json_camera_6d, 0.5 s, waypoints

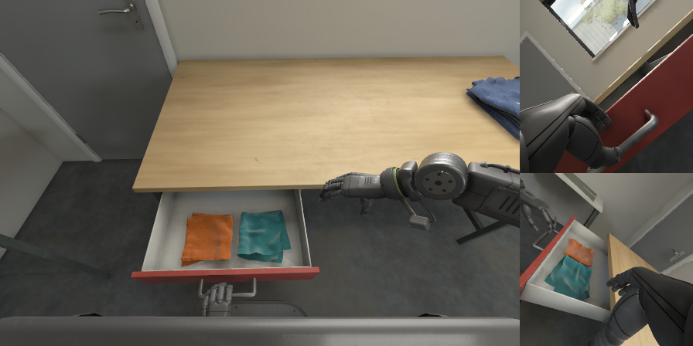R 199 78 523, -9 55 83, -94 -33 12, 81, tips 12 -11 103, 18 89 104, 3 90 105, -11 90 102, -24 88 86. L -77 305 528, -1 1 100, 2 100 -1, 33, tips 12 -16 104, 18 -62 106, 3 -62 105, -11 -63 102, -23 -64 92. Base. Head 0 54. Camera 1359, 0 -58 -81
{"right": {"position": [0.199, 0.078, 0.523], "rotation": [-0.343, 0.766, -0.543, -0.935, -0.331, 0.124], "gripper": 0.081, "thumb": [0.012, -0.011, 0.103], "index": [0.018, 0.089, 0.104], "middle": [0.003, 0.090, 0.105], "ring": [-0.011, 0.090, 0.102], "little": [-0.024, 0.088, 0.086]}, "left": {"position": [-0.077, 0.305, 0.528], "rotation": [1.000, -0.018, 0.005, 0.018, 1.000, -0.009], "gripper": 0.033, "thumb": [0.012, -0.016, 0.104], "index": [0.018, -0.062, 0.106], "middle": [0.003, -0.062, 0.105], "ring": [-0.011, -0.063, 0.102], "little": [-0.023, -0.064, 0.092]}, "base": [0.000, 0.000, 0.000], "head": [0.001, 0.950]}

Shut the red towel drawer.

{"right": {"position": [0.199, 0.078, 0.523], "rotation": [-0.343, 0.766, -0.544, -0.935, -0.331, 0.124], "gripper": 0.081, "thumb": [0.012, -0.011, 0.103], "index": [0.018, 0.089, 0.105], "middle": [0.003, 0.089, 0.105], "ring": [-0.011, 0.090, 0.102], "little": [-0.023, 0.087, 0.086]}, "left": {"position": [-0.079, 0.317, 0.562], "rotation": [1.000, -0.019, 0.018, 0.019, 1.000, -0.009], "gripper": 0.033, "thumb": [0.012, -0.016, 0.104], "index": [0.018, -0.063, 0.105], "middle": [0.003, -0.062, 0.105], "ring": [-0.011, -0.063, 0.102], "little": [-0.023, -0.064, 0.092]}, "base": [0.000, 0.000, 0.000], "head": [0.001, 0.950]}
